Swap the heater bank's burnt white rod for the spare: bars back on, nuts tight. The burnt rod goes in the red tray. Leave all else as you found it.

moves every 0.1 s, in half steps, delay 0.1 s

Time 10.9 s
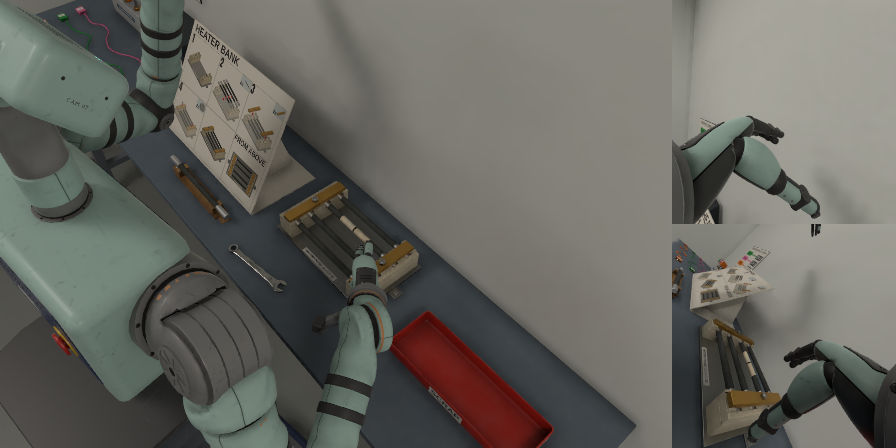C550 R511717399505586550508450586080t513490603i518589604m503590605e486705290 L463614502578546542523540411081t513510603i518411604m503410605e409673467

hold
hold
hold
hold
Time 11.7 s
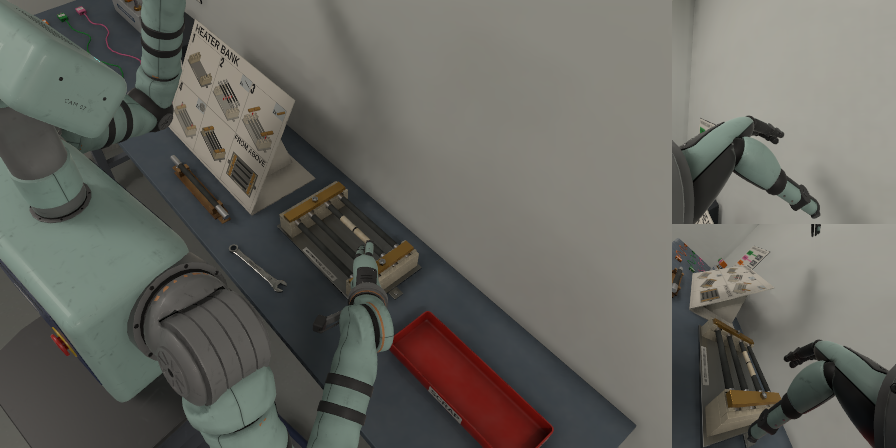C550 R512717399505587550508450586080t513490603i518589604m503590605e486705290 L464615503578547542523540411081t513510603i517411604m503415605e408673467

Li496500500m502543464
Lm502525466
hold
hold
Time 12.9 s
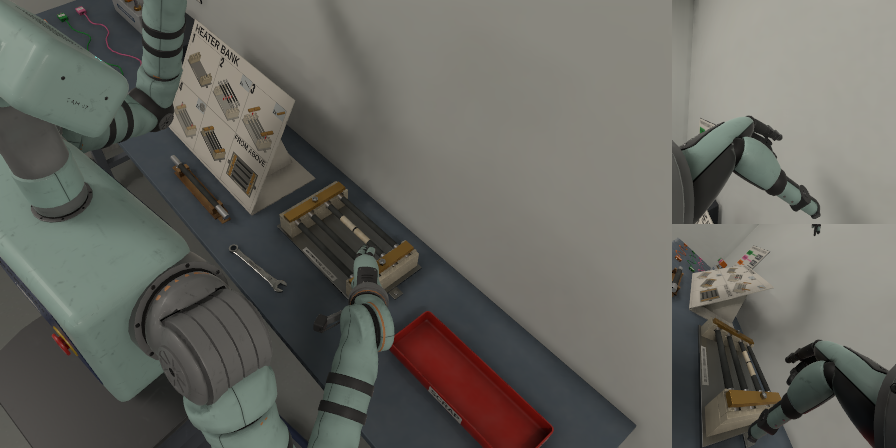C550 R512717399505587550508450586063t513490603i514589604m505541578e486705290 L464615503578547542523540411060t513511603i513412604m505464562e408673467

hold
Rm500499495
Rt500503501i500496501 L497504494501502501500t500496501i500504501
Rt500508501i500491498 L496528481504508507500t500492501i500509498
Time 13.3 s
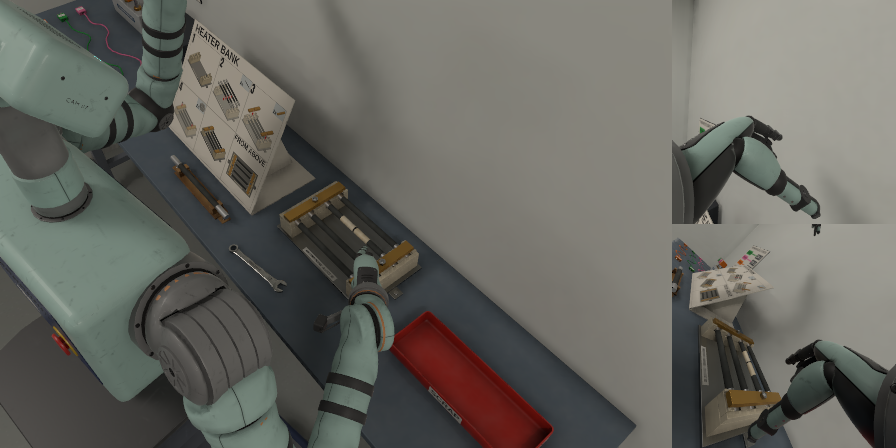C550 R512717399505587550508450586060t513489603i513588604m505537564e486705290 L464615503578547541523540411060t513510603i513412604m505464562e408674467

Rt500511497i500488493 L497550470508512512500t500489497i500512493
R497498497t500512493i500490490 L496570460511516517500t500487491i500510490e441550486
Rt500511487i500491487 L498582453512520519500t500488487i500509487e427552483
R496496498t500510488i500490492 L496584452512522519500t500490489i500509492e423550479
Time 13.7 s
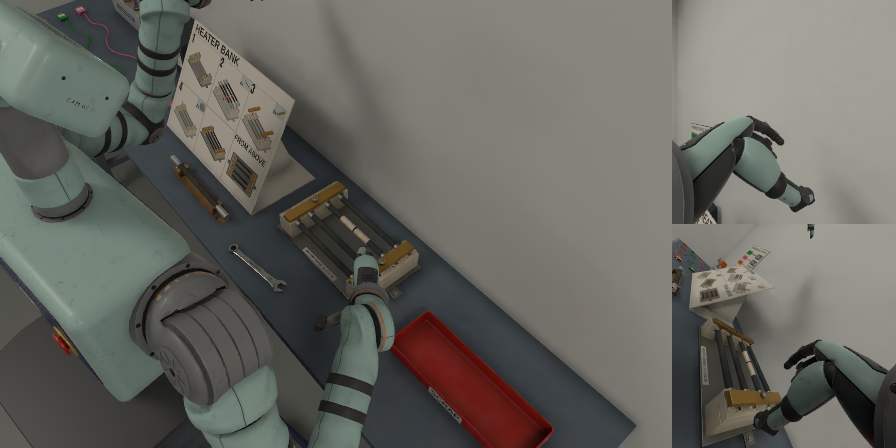C550 R512717399505587550508450586039t513503600i513573598m505536562e486705290 L464628495577552537510548413038t513496600i513427598m505464562e396684464

R497496497t500511492i500490495 L496586452512524522500t501489493i501510495e422544477
R497498497t501510497i501492499 L499586452512522522500t501490497i501508499e422536477
R497498497i500497500 L499588452512522522500t500495499i501505499
Rt500505499i501492498m500500499 L499586452511522520500t499501500i500501500
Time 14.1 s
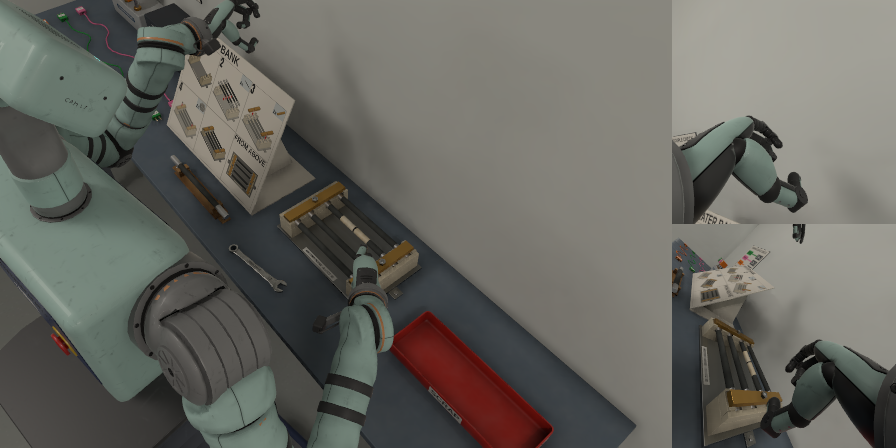C550 R512717399505587550508450586023t513514591i514563591m505536562e486705290 L464646486574560531490555417022t514485591i514437591m505464562e383691460

R499496496t499500500i500499500m500501500 L498586450511522520500t500499500i500501500
Rt500501500 L498586450513522520500e429508479
R497498497i500500501 L499586452513522520500t501497500
Rt500499500i500501500 L498586453511522520500t501491498i502510497m500500499
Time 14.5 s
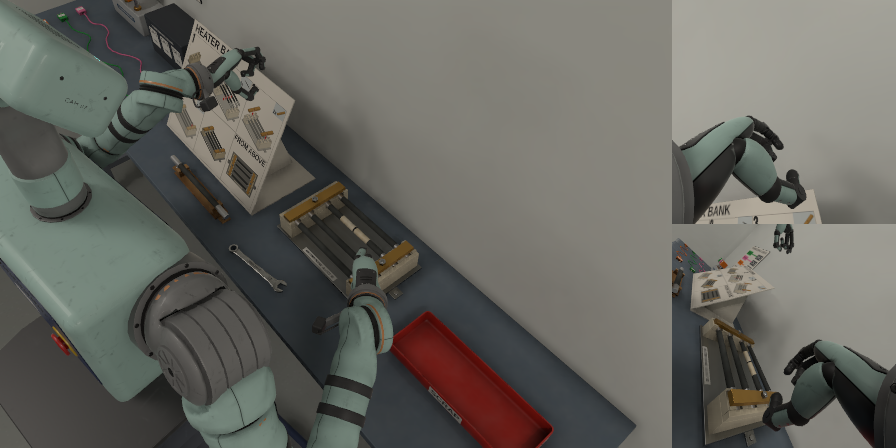C550 R512717398505587550508450586018t513517591i514560591m505537562e486705289 L464669474567569526466560428019t514483591i514440591m505464562e364696452

Rt500501500 L499586452511524520500t500499500i500501500m500499500
R497496497i500501500m500499500 L500586453512522522500i500498501
L500586453512522522500m500500501e466494490
L499586452512522522500e472492493
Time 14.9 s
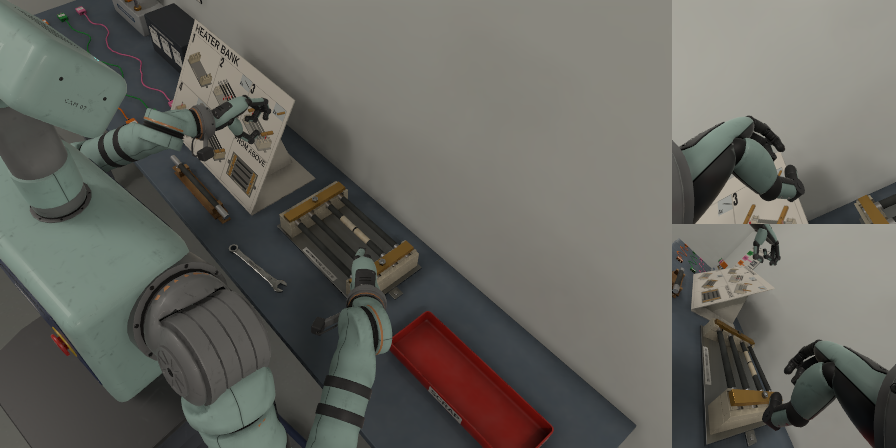C550 R511717398505587550508450586017t514518591i514560591m505537562e485705289 L464689463559577522445559441016t514481590i514441591m505463562e355696448

R499498499 L499586452511522520500e479498492
L499586452511522520500e488500492
R499498499 L499580455512520519500e495502494
L500562465509516516500
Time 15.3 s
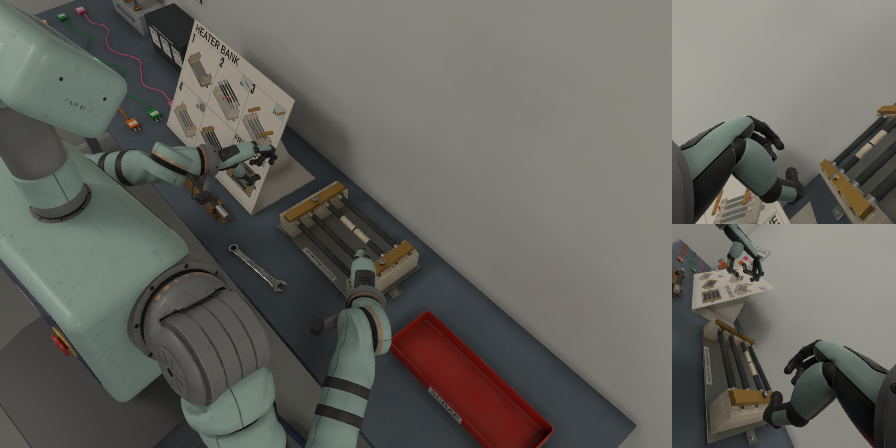C550 R511717398505587550508450586017t514519591i514560591m505536562e485705289 L463709452550584521428554457018t514482591i514440592m505463563e352696445

L500542476505512512500
L499520487
hold
hold
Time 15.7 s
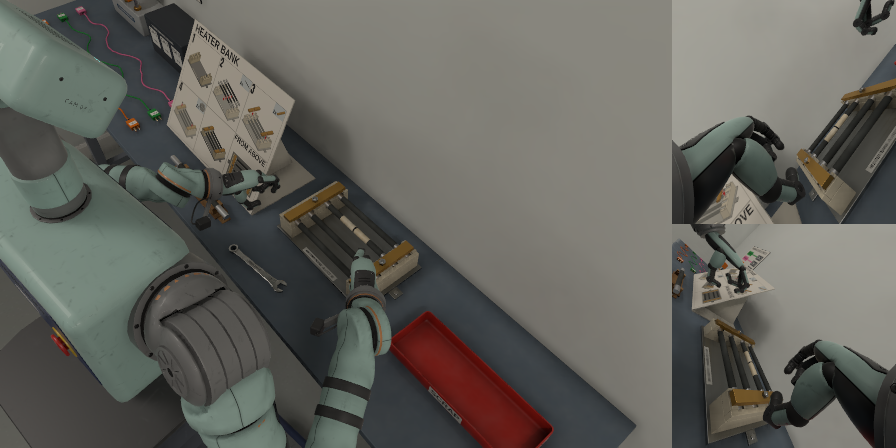C550 R511717398505587550508450586017t514519591i514560591m505536562e485705289 L463717448546586521421551464018t514482591i514439592m505463563e352697445

L500496500
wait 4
R501498499 L500496500
L500494500
hold
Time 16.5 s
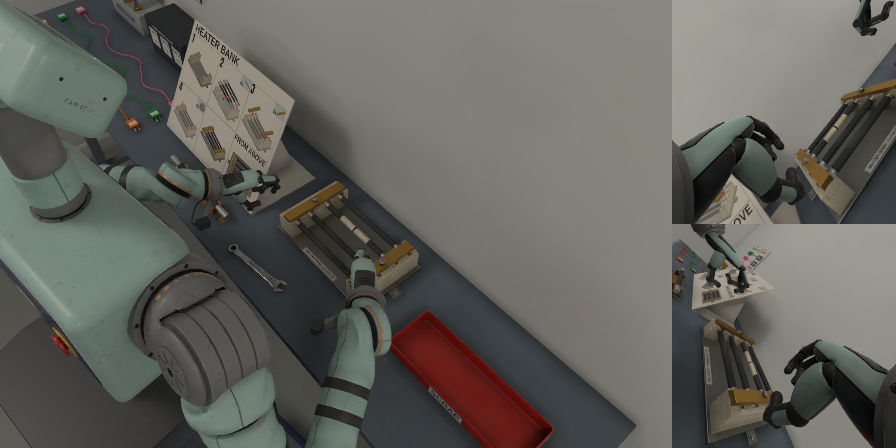C550 R511717398505587550508450586017t514519591i514560591m505536562e485705289 L463717448546586521421550464018t514482591i514439592m505463563e352697445

hold
R505506517491516505500t500501500i500499500 L517506512498508510500t500499500i500501500
R514514536480532511500t500502499i500498499 L534516525496518522500t500497499i500503499
R521518549474542513500t501510497i501491497m500500498 L548522540492524532500t501490497i501510496m500500498
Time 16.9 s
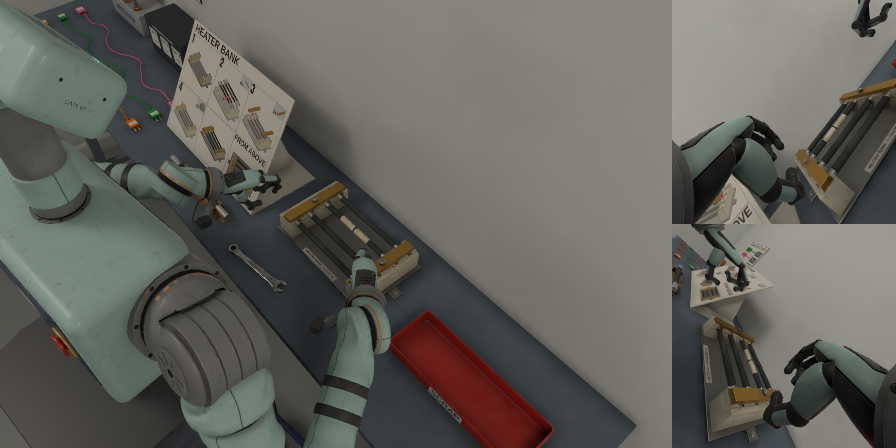C550 R512719400506589545516454587016t514519591i514560591m505536562e481709297 L466718449542589518417546468017t514481591i514440592m505463563e357693452

R523522555468548516500t500502499i500498499m500501500e474532616 L556526546490528539500t500498499i500502499m500500499
R525524556467550517500t501510497i501491497m500500498e508518612 L560526548491530541500t501491497i501508497m500500498
R526524555467550517500t500497502i499503502m500500501e527506609 L560524545490530539500t500503501i499497502m500500501
R525522551468548516500t500501500i500497500m501500500e537496605 L552522536490526534500t500499500i500503500m501500500
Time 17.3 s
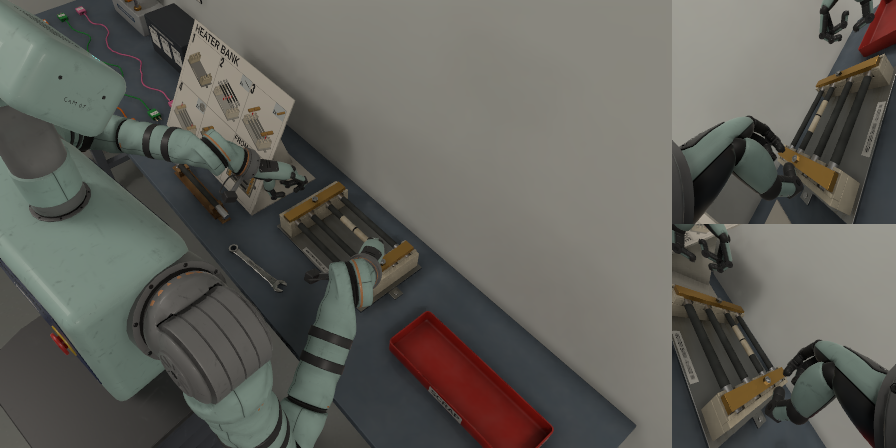C550 R517724410507597524547476585008t514524589i515555590m505537561e478714316 L476725458521598507404522482009t514476589i515445590m505464561e373681467

R522520545471544513500t500495502i499505502m500500502e539486592 L540520528493520525500t500505502i499496502m500500501
R513524529480530508500e534486558 L522522515498512515500m500500501
R504526516489516502500e532490522 L510524505498504507500
R501528504e533492497 L501524499500502503500
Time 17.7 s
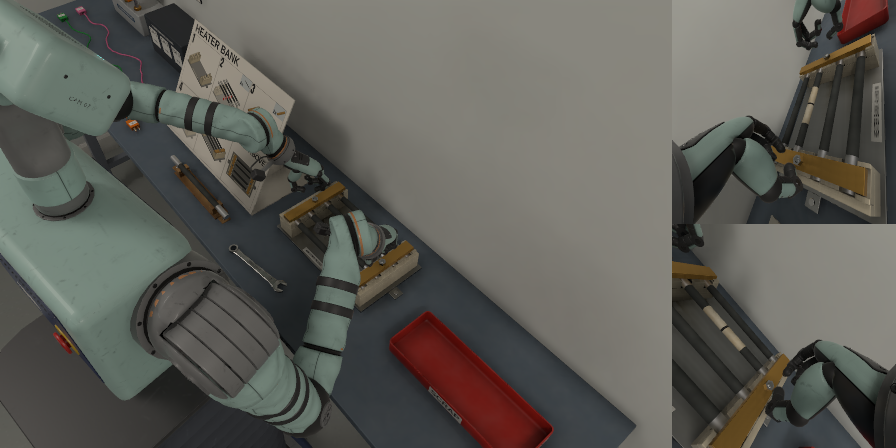C550 R522732420500600501574499568011t514523590i514557591m505536563e488712335 L485732465501600500400501497011t514478590i514444591m505464562e390672473

R501526499500502500500e533492486 L499522496
R500516497e522494488 L499512499
hold
L499498499
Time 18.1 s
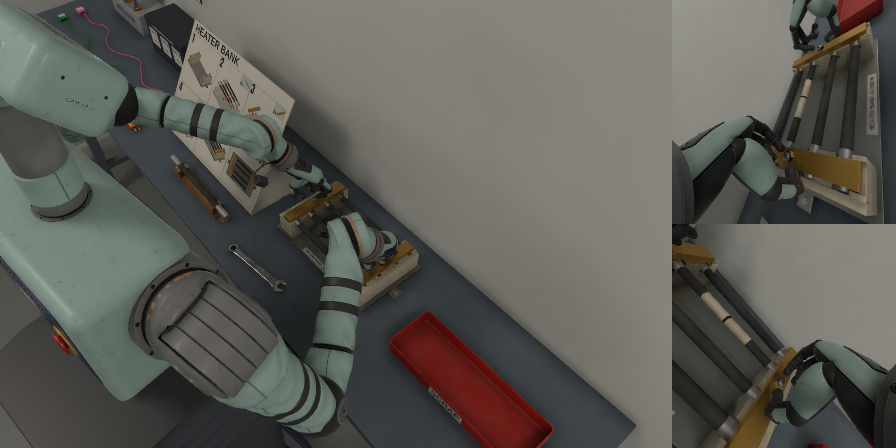C550 R522737420500600500575500566012t514522591i514558591m505536563e492710333 L485736465500600500400500498012t515478590i514443591m505464562e391673472

hold
hold
hold
hold
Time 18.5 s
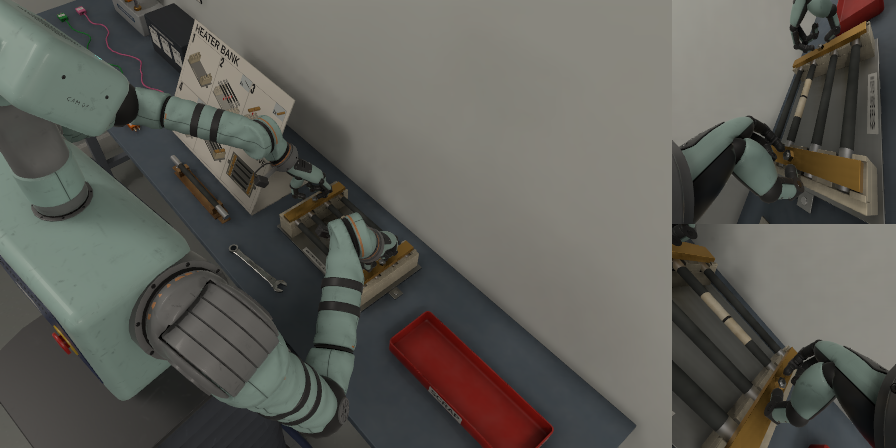C550 R522737420500600500575500566012t514522591i514558591m505536563e492710333 L485736465500600500400500498012t515478590i514443591m505464562e391673472

hold
R499498496 L499496496
hold
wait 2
R500500500t500505500i500495500 L501502499t500495500i500505500
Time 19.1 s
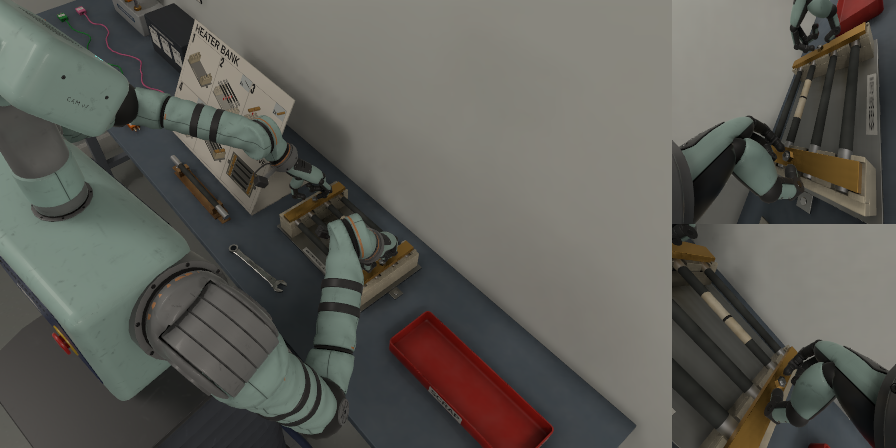C550 R522737420500600500575500566012t514522591i514558591m505536563e492710332 L485736464500600500400500498012t515478590i514443591m505464562e391673472

R503504500500498500500 L503508500500498500500
R503506500 L504508502i501505500
R501506499i500501500 L503510500i500504501
R501506499i500501500 L501512501i500504501
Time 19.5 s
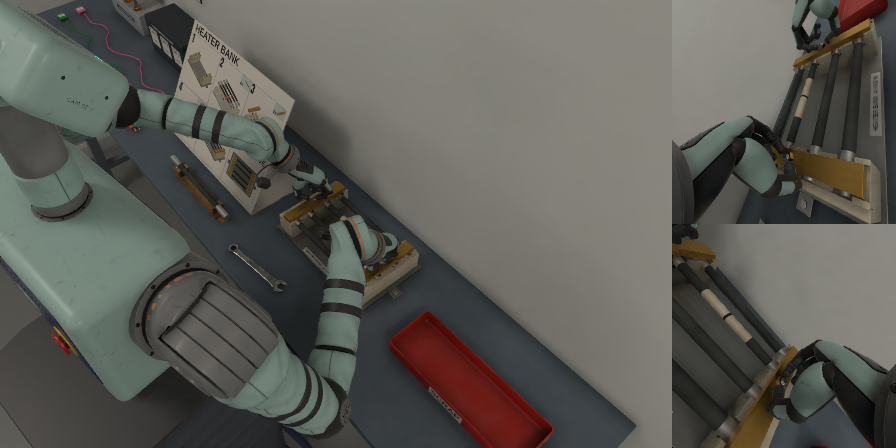C550 R522738420500600500574500567006t514526591i515554591m505536563e493710332 L486737465501600500400501497005t515474590i515448590m505464562e392674472

R501506501500498500500t500501500 L500514500499498501500t500499500
R501504501500492500500t500502500 L499514501500492503500t500498500i500502502
R500504500499486501500 L496512501501486501500t500497500
R500504500499476501500 L493512501501478501500t500501500i500501503
